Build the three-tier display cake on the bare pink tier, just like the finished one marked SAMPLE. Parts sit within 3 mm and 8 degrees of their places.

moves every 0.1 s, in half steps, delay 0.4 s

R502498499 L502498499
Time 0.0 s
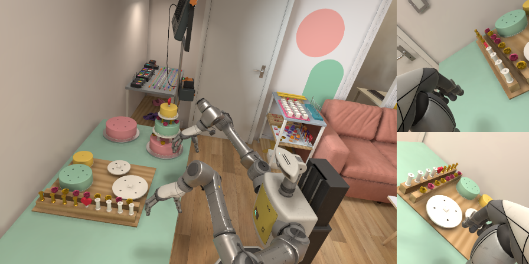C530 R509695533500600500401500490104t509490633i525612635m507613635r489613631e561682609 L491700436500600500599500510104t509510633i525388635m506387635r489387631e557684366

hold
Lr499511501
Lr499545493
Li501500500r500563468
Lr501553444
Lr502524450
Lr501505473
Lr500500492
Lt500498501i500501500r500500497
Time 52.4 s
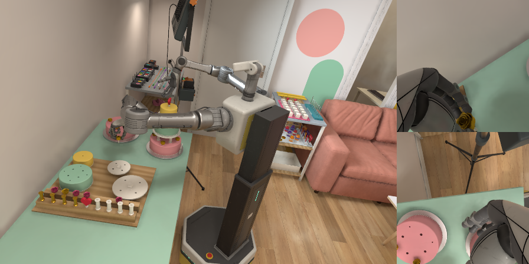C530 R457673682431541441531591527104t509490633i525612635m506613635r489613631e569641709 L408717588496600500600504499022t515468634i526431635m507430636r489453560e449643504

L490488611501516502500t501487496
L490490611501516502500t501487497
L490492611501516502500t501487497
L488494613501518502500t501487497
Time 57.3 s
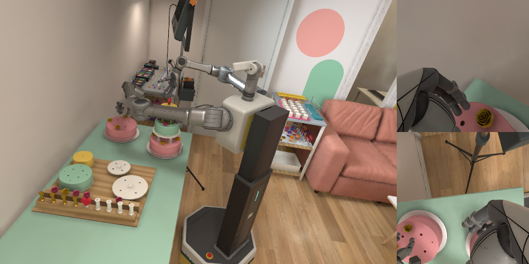C530 R457672682431541441531591527104t509490633i525612635m506613635r489613631e569641709 L396722662495600502593505463037t514476634i526422635m507423635r489457571e443660566

L486500388499482498500e499496416
L485500386499484498500e501490419
L485500386499484498500
L486500388499482498500
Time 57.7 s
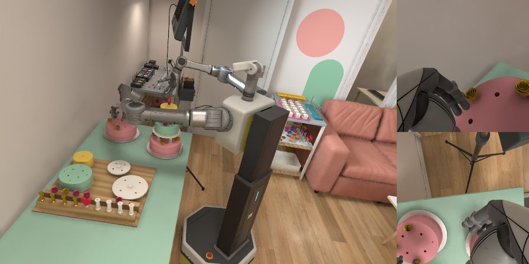C530 R457672682431541441531591527104t509490633i525612635m506613635r489613631e569641709 L392721639495600502596505474037t514476634i526422635m507422635r489457571e440658546

L487500389499482498500
L486502390498484501500
L485504389498484501500
L486504388499484498500
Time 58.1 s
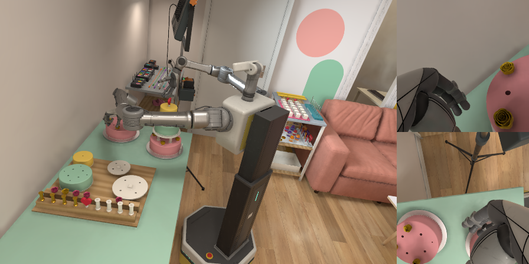C530 R457672682431541441531591527104t509490633i525612635m506613635r489613631e569641709 L389722616496600501599504486037t514476634i526422635m507422635r489457571e441655528

L486504388499484498500
L487502389500484500500
L486502390500484500500
L486504390500482500500
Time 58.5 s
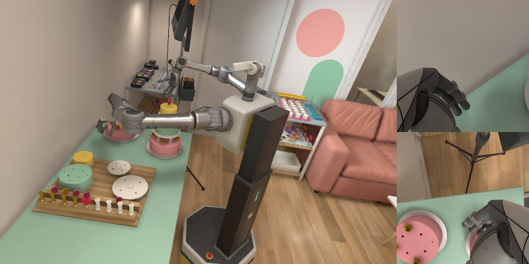C530 R457672682431541441531591527104t509490633i525612635m506613635r489613631e569641709 L385723593495600500600505497037t514476634i526422635m507422635r489457571e445650512

L486504390499482498500
L486504388499484498500
L487502389500484500500
L486502388498484501500
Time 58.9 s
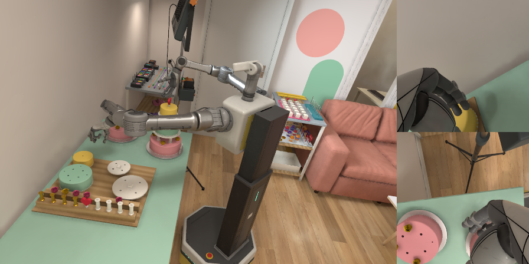C530 R457672682431541441531591527104t509490633i525612635m506613635r489613631e569641709 L382724570496600500599504509037t514476634i526422635m507422635r489457571e451644500

L486502388498484501500
L485502389500482500500
L485504389500482500500
L487504389500484500500
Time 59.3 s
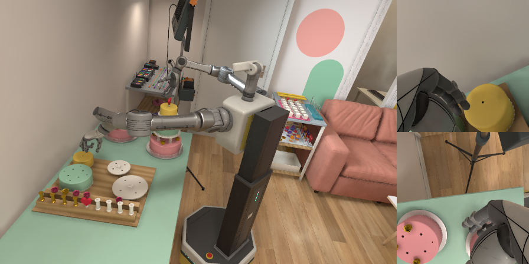C530 R457672682431541441531591527104t509490633i525612635m506613635r489613631e569641709 L379725547496600499598504521037t514476634i526422635m507422635r489457571e457638491

L487504389498484501500
L487502389498484501500
L487502389500484500500
L486502390500484500500
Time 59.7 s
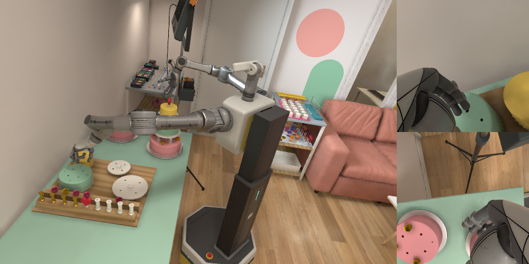C530 R457672682431541441531591527104t509490633i525612635m506613635r489613631e569641709 L375727524496600499595504532037t514476634i526422635m507422635r489457571e462633485

L487506395500484500500
L489510411498486501500
L494516435498490501500
L498516466498494501500
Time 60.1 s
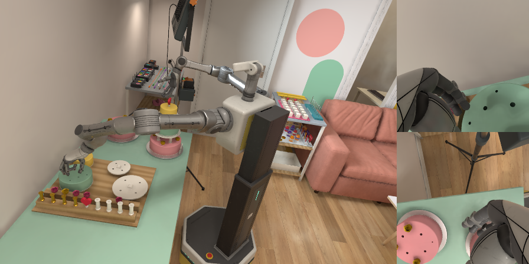C530 R457672682431541441531591527104t509490633i525612635m506613635r489613631e569641709 L372728501497600498590504543037t514476634i526422635m507422635r489457571e465631482

L501508489
L503500497
hold
hold
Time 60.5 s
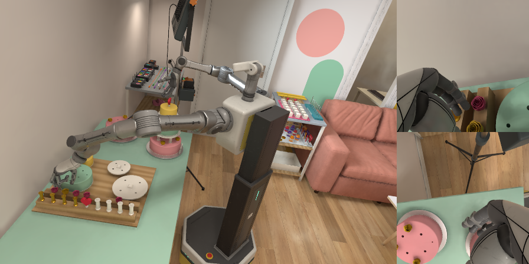C530 R457672682431541441531591527104t509490633i525612635m506613635r489613631e569641709 L370731487497600498587504550037t514476634i526422635m507422635r489457571e465633482

hold
hold
L503496503
hold
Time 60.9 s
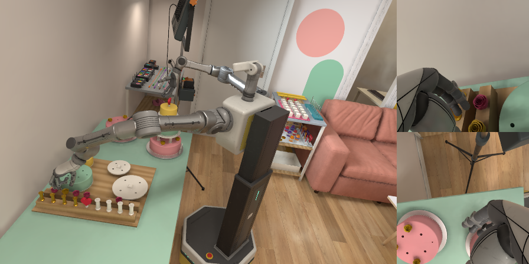C530 R457672682431541441531591527104t509490633i525612635m506613635r489613631e569641709 L370732486497600497587504550037t514476634i526422635m507422635r489457571e465633482

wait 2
L503510500
L504524499
L504530499
L503526497
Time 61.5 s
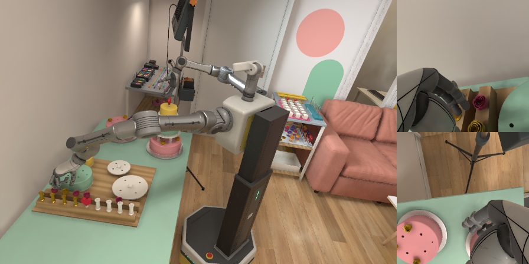C530 R457672682431541441531591527104t509490633i525612635m506613635r489613631e569641709 L370731487497600497587504550037t514476634i526422635m507422635r489457571e465633482

L503524497
L504522499
L503512500
hold
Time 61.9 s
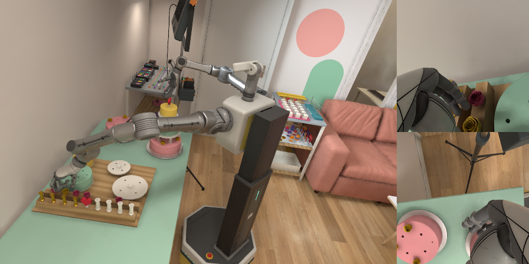C530 R457672682431541441531591527104t509490633i525612635m506613635r489613631e569641709 L370737487497600498587504550037t514476634i526422635m507422635r489457571e463637482

L503498500
Lt500497500i500501500m500501500
Lt501494500i500505500m500504500
hold
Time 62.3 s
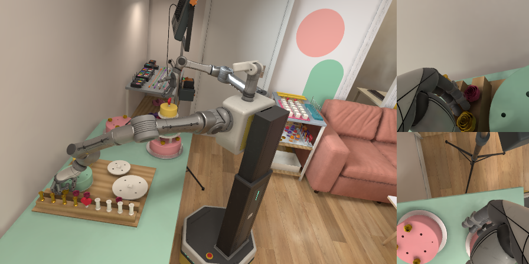C530 R457672682431541441531591527104t509490633i525612635m506613635r489613631e569641709 L370740486497600497587504550037t514476634i526422635m507422635r489457571e463639483

Lt501495500i500505500m500504500
Lt501496500i500505500m500504500
Lt501496500i500505500m500504500
Lt500501500i500501500m500505500
Lt500496499i500501500m499501500
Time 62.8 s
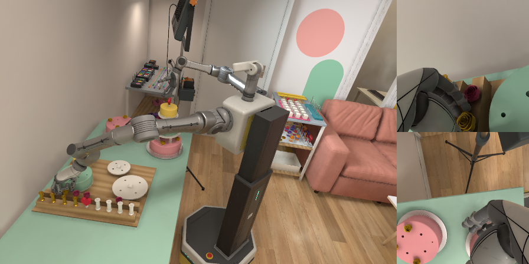C530 R457672682431541441531591527104t509490633i525612635m506613635r489613631e569641709 L370741486497600497587504550027t515470634i526427635m507426635r489457571e463639483

Lt501491498i499503499m499502499r500500498
Lt502485496i499506498m499503498r500500497
L503492500t501486496m500505498r500500497
L503474500t501487496i499508498m500506498r500500497
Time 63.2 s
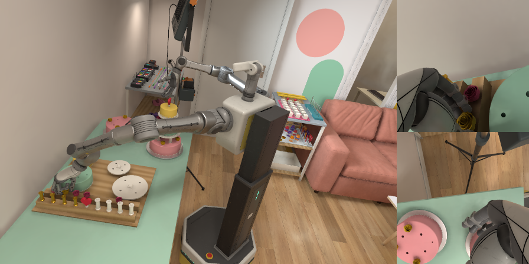C530 R457672682431541441531591527104t509490633i525612635m506613635r489613631e569641709 L370741486497600497587504550025t515470635i526430636m507430636r489457571e463639483

L503450500t501488497r500500497
L504428505t501488497r500500497
L507418515501504502500t501487497r500499497
L517432550501512502500t501487496i499507498r500499497
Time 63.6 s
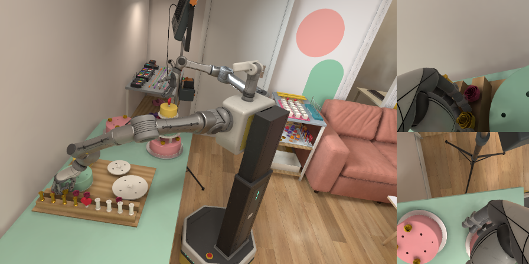C530 R457673682431541441531591527104t509490633i525612635m506613635r489613631e569641709 L370739486497600497587504550022t516467634i526430635m506429635r489457568e463638483

L527456584502520499500t501487496r500499497
L533478607500524497500t500487496r500499497
L534488612499526498500t500487497
L534492614500526500500t500487497r500499499
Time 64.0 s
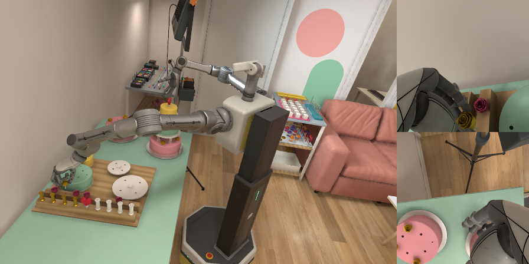C530 R457672682431541441531591527104t509490633i525612635m506613635r489613631e569641709 L371725491495600498588505547022t516468634i526430635m506429635r489456564e467629481

L535492613502526499500t500487497r500498499
L535492613502526499500t500487496
L535494613500526500500t500487496
L534494612501524502500t500487496
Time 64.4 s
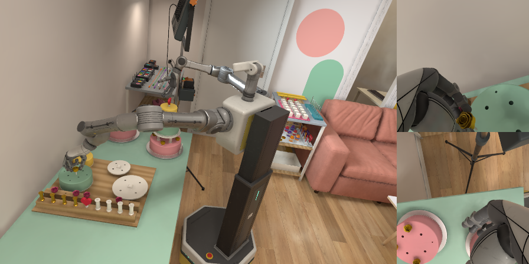C530 R457673682431541441531591527104t509490633i525612635m506613635r489613631e569641709 L377722513496600498595505530022t516468634i526430635m506429635r489455561e467626481

L535494613502524499500t500487496
L534492612502526499500t500487496e473526524
L535492613500526500500t500487497e470528530
L534492612500526500500t500487497
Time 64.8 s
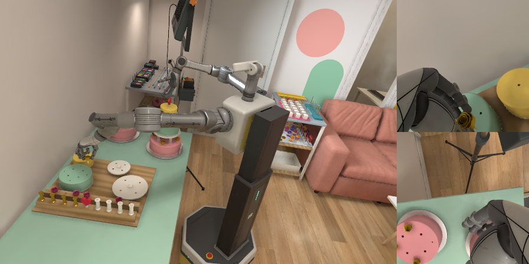C530 R457672682431541441531591527104t509490633i525612635m506613635r489613631e569641709 L384721536495600499599505513022t516468634i526430635m506429635r489453560e464629484

L534494612502526499500t500487497
L534494612502526499500t500487496
L534492612501526502500t500487496
L535492610501526502500t499487496
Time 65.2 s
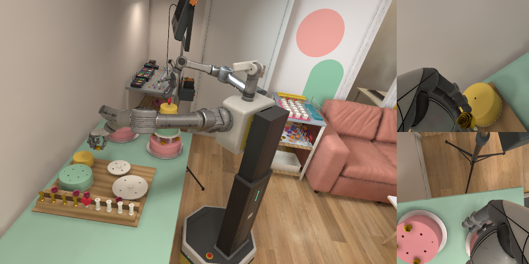C530 R457672682431541441531591527104t509490633i525612635m506613635r489613631e569641709 L390720560496600500600504494022t516468634i526430635m506429635r489453560e459635489

L535492610500526500500t499487496
L534492612500526500500t499487496
L534492614502526499500t499487497
L534492612503524500500t499487497
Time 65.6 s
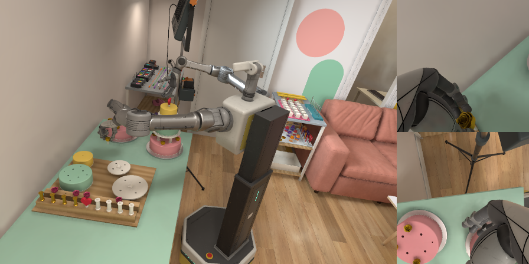C530 R457672682431541441531591527104t509490633i525612635m506613635r489613631e569641709 L397719583496600501597504476022t516468634i526430635m506429635r489453560e452642497

L535492610501524502500t499487497
L535492613501526502500t499487496
L534492612500526500500t499487496
L534494612502526499500t499487496
